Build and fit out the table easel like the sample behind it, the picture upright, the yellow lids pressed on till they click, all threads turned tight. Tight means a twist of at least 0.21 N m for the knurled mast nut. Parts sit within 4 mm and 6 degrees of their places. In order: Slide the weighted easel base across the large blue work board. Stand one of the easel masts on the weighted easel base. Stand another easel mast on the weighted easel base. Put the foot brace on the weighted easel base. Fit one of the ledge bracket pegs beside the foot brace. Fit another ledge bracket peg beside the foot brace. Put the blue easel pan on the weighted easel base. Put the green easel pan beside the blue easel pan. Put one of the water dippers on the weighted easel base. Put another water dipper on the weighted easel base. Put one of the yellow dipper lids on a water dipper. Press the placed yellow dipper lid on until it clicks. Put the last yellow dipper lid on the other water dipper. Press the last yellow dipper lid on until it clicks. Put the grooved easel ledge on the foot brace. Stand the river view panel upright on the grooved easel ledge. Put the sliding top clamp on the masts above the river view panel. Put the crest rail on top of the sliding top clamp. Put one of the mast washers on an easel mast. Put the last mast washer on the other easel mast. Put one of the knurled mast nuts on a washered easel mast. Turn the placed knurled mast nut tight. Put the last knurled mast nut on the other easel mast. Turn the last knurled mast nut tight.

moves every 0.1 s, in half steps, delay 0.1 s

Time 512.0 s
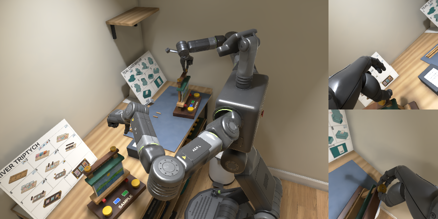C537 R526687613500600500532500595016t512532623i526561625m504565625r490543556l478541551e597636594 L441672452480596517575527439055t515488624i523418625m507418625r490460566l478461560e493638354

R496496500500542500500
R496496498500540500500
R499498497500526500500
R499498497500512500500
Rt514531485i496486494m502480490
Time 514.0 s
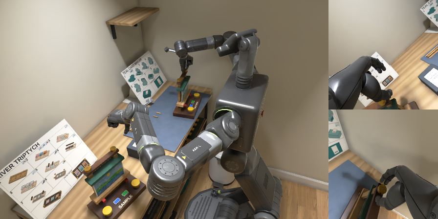C537 R525687613500600500541500591039t515520624i524573625m506574625r490540563l478540557e594635594 L440672452480596517575527439055t515488624i524418625m507418625r490460566l478461560e493638354

R506498501500456500500t500501500i500499500m500498500r500500503
R506498501499438502500t500505500i500498500m500497500r500500501e566514502
R504498500500426500500t501513497i499493499m500493498r500500498l501500498
R503498499500420500500t500501500i500499500m500499500r499500500l501500500
R503498499502432501500t500495501i500501501m500502501r500500501l500500501
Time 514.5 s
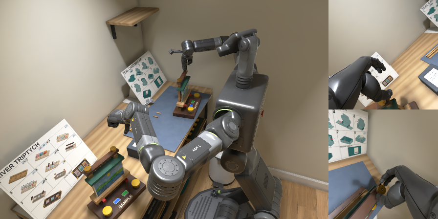C537 R526687613501600500494500600024t516529623i523568624m506568624r490540565l479539558e605638594 L441672452480596517575527439055t515488624i524418625m507418625r490460566l478461560e493638354

R502498501501454503500t499492502
Rt499495501
R500498500500500500500t500499500
R498498499500510500500
R498498499500512500500t500501500
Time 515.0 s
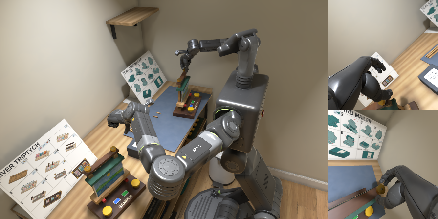C537 R526687614500600501469499595035t515522624i523571626m506571625r490540566l478539560e614642593 L441672452480596517575527439055t515488624i524418625m507418625r490460566l478461560e493638354

R500500500500508500500
hold
R500498500500502500500
hold
hold
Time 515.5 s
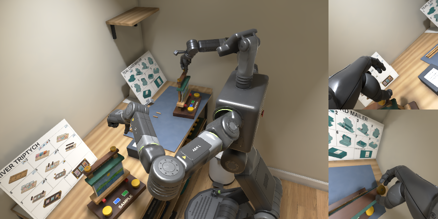C537 R526687614500600501474499597034t515522624i523571626m506571625r490540566l478539560e612642593 L441672452480596517575527439055t515488624i524418625m507418625r490460566l478461560e493638354

Rt500503500i500496500m500497500
Rt500509500i500490500m500491500
Rt500512500i500488500m500488500
Rt500503499i500499499m500499499r500500499
Rt501513495i499495497m500498497r500500498l501500498
R501500498t503526489i498489494m499492494r500500497
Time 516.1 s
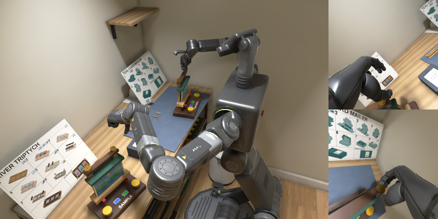C537 R526687614500600501474499597021t515527625i524564626m506563626r490540566l478539560e612642594 L441672452480596517575527439055t515488624i524418625m507418625r490460566l478461560e493638354

R501498498500504500500t504532486i498484494m499488494r500500497l501500497
R500496500500524500500t503529488i497483494r500500497
R499496502500548500500t503523492i497484496m500490497r500500497l501500498e454474501
R497496501500562500500t503520493i498486496m500492497r500500497l500500498
R497496501500564500500t507525491i498485495m500490496r500500497l500500498
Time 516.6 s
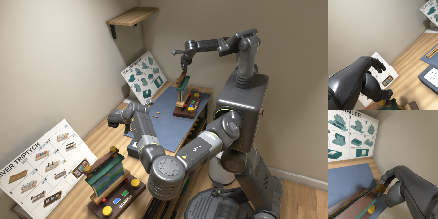C537 R526687614500600500489500599018t512531623i523564625m506563623r490540562l479539556e608640594 L441672452480596517575527439055t515488624i524418625m507418625r490460566l478461560e494638354

R498498499500564500500t510529489i498485495m500487495r500500497l500500498
R501498498500560500500t513532486i497485494m499485493r500501497l500501498
R503498499501540498500t516532486l500501498
Rm499484493
Rt517531486i496484494m500487494r499501499l500501499
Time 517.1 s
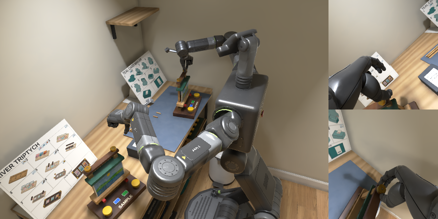C537 R526687614500600501537499593015t507532623i525562625m505562623r491541558l479540553e595636594 L440672452480596517575527439055t515488624i524418625m507418625r490460566l478461560e493638354

R503496499500502500500
Rt518531486i496482493m500488495r499501499l500501499
hold
Rt515528489i496483493m500489495r500501499
R500496500497496501500t508513496i497492497m500495498
R498496499497490501500t499500500i499500500m500501500r500500501
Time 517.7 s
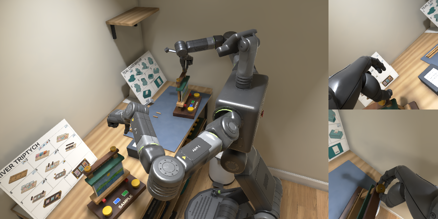C537 R526687613501600501538499592015t509532623i525563625m506561623r490542556l478542551e595636594 L440672452480596517575527439055t515488624i524418625m507418625r490460566l478461560e493638354

R499498497500482500500t499499500i500501500m500501500r500499501
R501498498500478500500t500499500i500501500m500502500l500500501e518498500
R501498498500480500500t500499500i500502500m500502500
R501498498500486500500t500496500i500503500m500504500
R501498498500492500500t503491501i499509500m500511501r500499502l501498503
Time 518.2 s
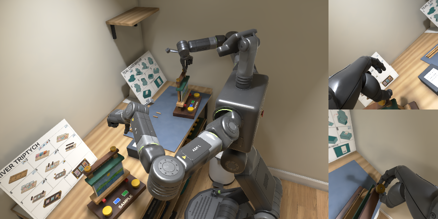C537 R525687614500600500525500597020t508530623i525566625m505564624r490541557l478542552e598636594 L441672452480596517575527439055t515488624i523418625m507418625r490460566l478461560e493638354

Rt505492501i499507500m501511501r500499506l500499503
Rt506494501i499504500m501506501l501498505
Rm501500501r500499504
Rr500500502l501499504
R501494498t501500500r500500502l500500502
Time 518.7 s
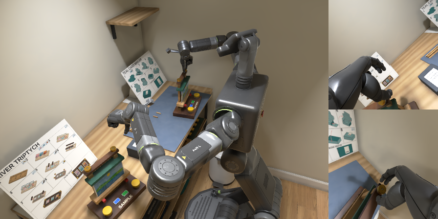C537 R525687613500600500521500598038t513521624i524574625m506574625r490540563l479539557e599636594 L441672452480596517575527439055t515488624i524418625m507418625r490460566l478461560e493638354

R501474498t501500500r500500502l500500502
R501454498r500500502
R500448500
R500456500
R501474498
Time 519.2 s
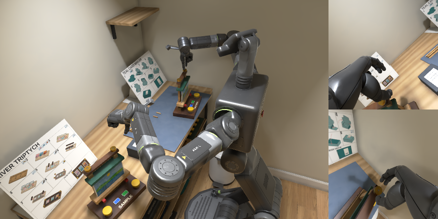C537 R525680613500600500521500598038t515520624i524574625m506573625r490540566l479539560e599634593 L441672452480596517575527439055t515488624i524418625m507418625r490460566l478461560e493638354

hold
hold
R508498502505488503500i500499500m500499500
R517498502512476506500t500506500i500493500m500493500
R526500502519462512500t500511500i500488500m500488500
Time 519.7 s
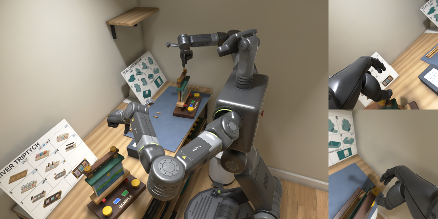C537 R526677613500600501519499598038t515520624i524573625m506573625r490540566l479539560e600634593 L440672452480596517575527439055t515488624i524418625m507418625r490460566l478461560e493638354

R531504500521454515500t500511500i500489500
R533506497523448516500t500503500i499494500
R534508495522446518500t500503500i499497500
R533512492522446518500t500499500
R531516491520446519500t501506499i500496499m500496499r500500499l500500499
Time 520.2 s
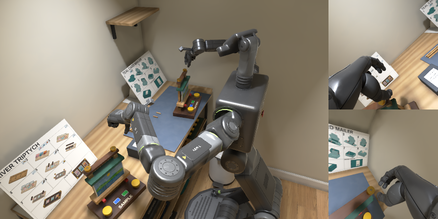C537 R532678614484597516481481596016t515530624i523561626m506561625r490540566l479539560e623646591 L441672452480596517575527439055t515488624i524418625m507418625r490460566l478461560e493638354

R530520490517446520500t500501500i501500500m500499500r500501500l501500500e606586442
R528522489516446522500t500504499i500498499m500498499e601590430
R525526486516446522500t500500501i500502500m500502500r500500501
R525530486516444522500
R523538485517444524500
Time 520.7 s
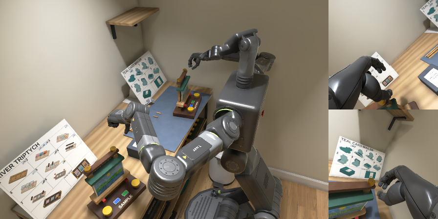C537 R539683611460590518445461574010t515534624i524559625m506559625r490541566l479539560e648667577 L441672452479596517575527439055t515488624i523418625m507418625r490460566l478461560e493638354

R519540485517448524500e557504441
R512536490514462521500e535484466
R505528494511474514500e518474487
R500522496508482511500e508476497
R500522496507484508500e505504494
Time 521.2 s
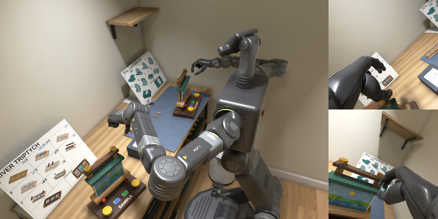C537 R543691608440579510431442543012t515533625i524561625m506561625r490540566l479539560e660668564 L441672452479596517575527439055t515488624i524418625m507418625r490460566l478461560e494638354

R504522497509486509500e502544483
R503524495509484509500e496582473
R501540489513480514500e482620460
R496558482516474517500e466642449
R492570480519472523500e449646442
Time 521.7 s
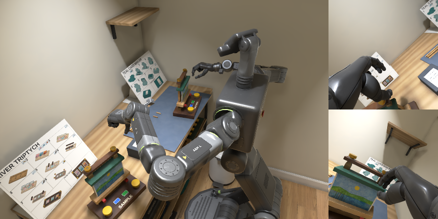C537 R543698606432573507431433529012t515533625i524561625m506561625r490540566l479539560e660682559 L441672452479596517575527439055t515488624i523418625m507418625r490460566l478461560e493638354

R486578479521470524500e432634443
R482584482521472524500e427610454
R476574490518478518500e431578472
R474556498511488510500e438558482
R481530502504494505500e458536490
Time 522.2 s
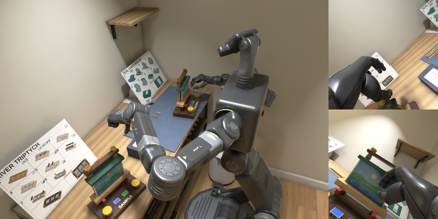C537 R540717602418557500443418502012t515533625i524561625m506561625r490540566l479539560e644712547 L441672452479596517575527439055t515488624i524418625m507418625r490460566l478461560e493638354

hold
hold
hold
R500500500
hold
